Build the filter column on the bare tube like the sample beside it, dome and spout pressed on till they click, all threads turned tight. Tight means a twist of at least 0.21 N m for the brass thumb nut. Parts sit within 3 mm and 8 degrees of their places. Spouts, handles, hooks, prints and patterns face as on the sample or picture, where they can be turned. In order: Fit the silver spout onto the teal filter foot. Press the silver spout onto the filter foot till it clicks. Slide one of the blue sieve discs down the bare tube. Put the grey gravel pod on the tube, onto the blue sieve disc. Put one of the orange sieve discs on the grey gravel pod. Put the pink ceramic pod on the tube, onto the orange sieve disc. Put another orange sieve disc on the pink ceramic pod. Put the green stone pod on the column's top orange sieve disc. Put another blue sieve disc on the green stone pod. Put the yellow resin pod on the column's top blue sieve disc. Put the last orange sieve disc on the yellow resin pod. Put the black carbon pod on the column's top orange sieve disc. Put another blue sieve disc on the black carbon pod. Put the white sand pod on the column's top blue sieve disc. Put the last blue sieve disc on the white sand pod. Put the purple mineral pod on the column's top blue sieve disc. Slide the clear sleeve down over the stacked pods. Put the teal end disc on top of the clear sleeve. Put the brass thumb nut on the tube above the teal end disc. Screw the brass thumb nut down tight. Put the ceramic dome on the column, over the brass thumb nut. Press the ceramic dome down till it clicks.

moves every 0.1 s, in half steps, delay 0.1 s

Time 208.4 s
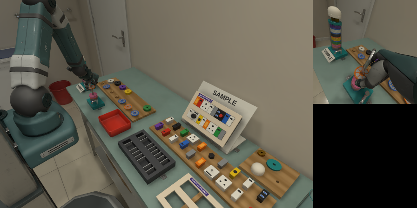C534 R396647511467592520552500585029t515517625i515576625m506544564e398517437

R501552498t501505499i500495500
R501524498t500502500i500498500
R503508499t500499500i500501500
Rt500497500i500503500
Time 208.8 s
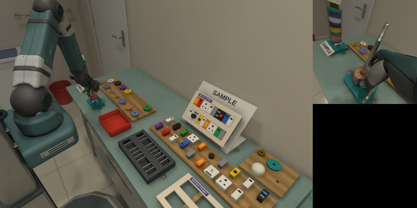C534 R396657510467592520552500585029t515516625i515577625m506544564e399526446

Rt500496500i500504500
R500500500
Ri500501500m500499504
Rm500500506
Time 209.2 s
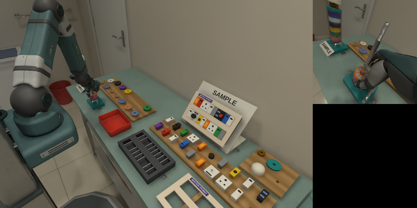C534 R396657510467592520552500585035t515513625i515581625m506544564e399526446

Rm500499507
Ri500501500m500500506
hold
hold
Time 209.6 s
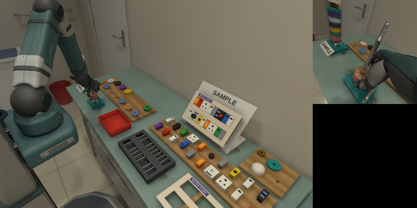C534 R396657511467592520552500585035t515512625i515581625m506543573e399526446

R500490500t500498500i500502500m500500501
R503482497
R522482491500506500500
R546488485500512500500
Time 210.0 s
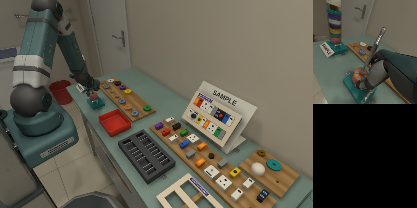C534 R398654510467592521554500584038t515510625i515583625m506543574e400524444

R577496477500518500500
R597502470500522500500
R608506468500526500500
R611506467500526500500
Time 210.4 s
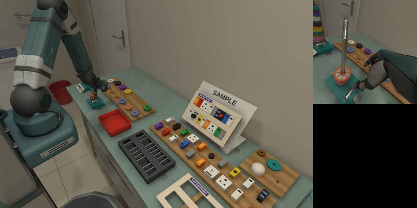C534 R413654505470592525564500577038t515510625i515583625m506543574e406523442

R613508465500526500500
R613508467500526500500
R613508467500526500500
R613508467500526500500
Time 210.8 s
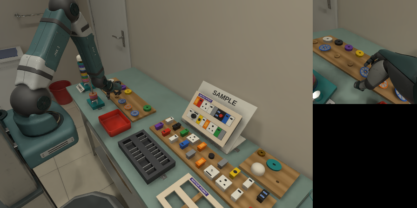C534 R435655499475592530577500563038t515510625i515583625m506543574e417524439

R613508465500526500500
R613508467500526500500
R613510467498524499500
R613512467499524497500
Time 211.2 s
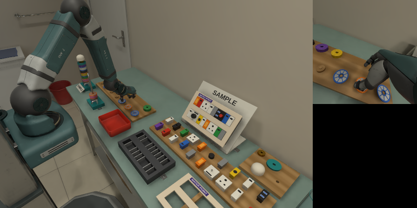C534 R457657493481592534588501548038t515510625i515583625m506543574e428526436

R613512467501522498500
R607514470501522498500
R584516476500516500500
R554518482500510500500
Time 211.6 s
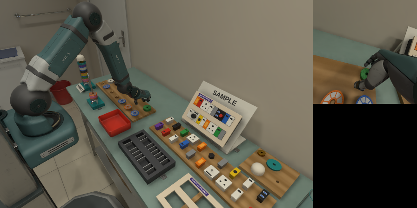C534 R479660487487592537594500534038t515510625i515583625m506543574e438530432

R527512491
hold
hold
R501498498500500500500
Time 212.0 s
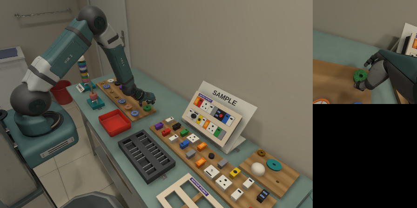C534 R484662485488592537595500531038t515510625i515583625m506543574e442533432

R501502498
R501514498
R501526498i500499500
R500530500t500504500i500495500m500500499
R500526500t500503499i500497500m500500501
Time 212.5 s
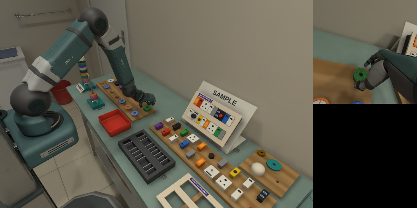C534 R484665485488592537595500531038t515510625i515583625m506543574e443535433

Rt500503500i500496500m500500499
R500504500t500499500i500501500m500500501
Rt501500500i500501500
Rt500504500i500495500
Ri500495500
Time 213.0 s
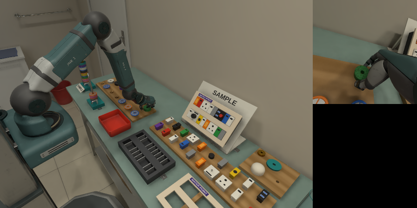C534 R484668485488592537595500531034t515513625i515580625m506543574e445537434

Rt500505500
Rt500501500
Rt500505499i501494499m500500498
Rt500508499i501492499m500500497
Rm500500497
Rt501508499i501492499m500500497
Rm500500497
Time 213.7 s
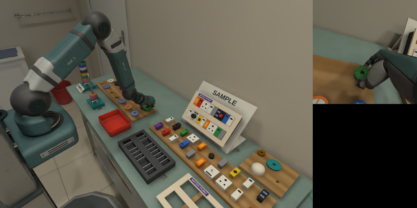C534 R484668485488592537595500531028t515516624i515575625m506543572e445537434

Rm500500497
Rm500500497
R501496498
R500488500i500492499m500500497
R488474504500498500500
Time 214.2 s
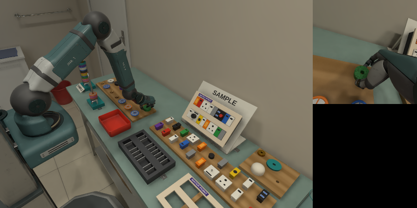C534 R484668485488592537595500531028t516517624i516575625m506544567e445537434

R464458510500492500500m500500497
R438448517500488500500
R416442524500484500500
R407442527500480500500t500508499m500501499
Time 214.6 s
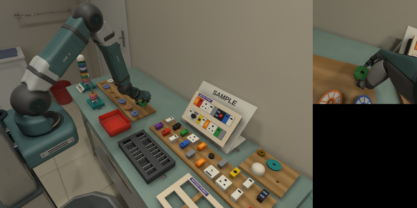C534 R473657488485592536592500538028t516517624i515575625m506544564e436528432

R404442528500478500500
R403440530500478500500
R404440528499478502500
R404438528499478502500
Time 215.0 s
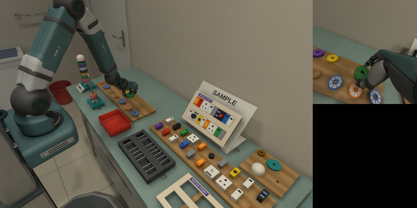C534 R456647493481592534587499550028t515517624i515575625m506545563e426520430

R404434528499478502500
R406432529502478501500
R408430528502478501500
R408430528499478502500
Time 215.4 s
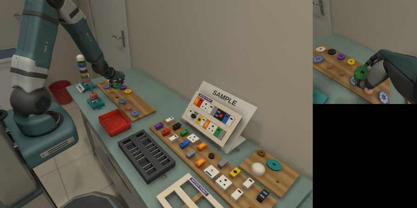C534 R438633498476592531578499563028t515517624i515575625m506545563e413510423

R408430528499478502500
R406432529499478502500
R403436530499478502500
R399446531500476500500
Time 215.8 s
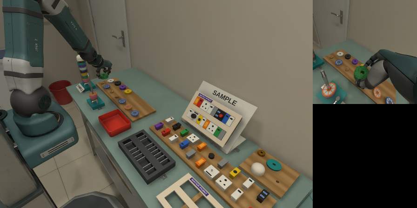C534 R419619504472592526568500574028t515517624i515575625m506545563e403504413

R394462531502476501500
R404480528502478501500
R426498521499484502500
R455506513499490502500
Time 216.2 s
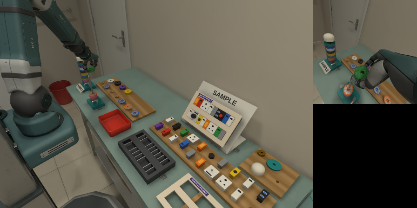C534 R399613510468592521554500584028t515517624i515575625m506545563e397503411

R478504507
hold
hold
hold
R498510499
